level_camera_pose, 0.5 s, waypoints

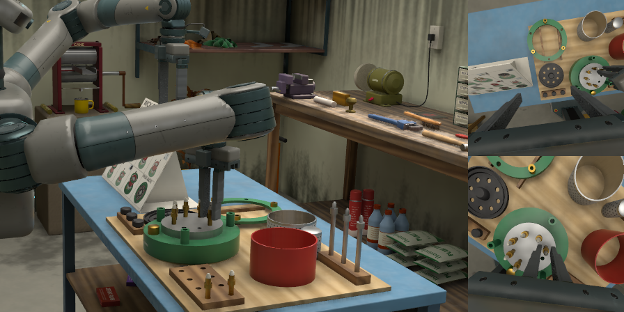R -36 535 1734, 0 100 0, 81 0 -59, 23. L -154 321 2000, 0 100 0, 40 0 -92, 128. Base. Camera 646, 1 22 98, 100 -4 0
R491634683500600500581500441023 L461580750500600500540500408128 B500500500

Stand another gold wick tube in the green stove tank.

R491618681500600500580500440023
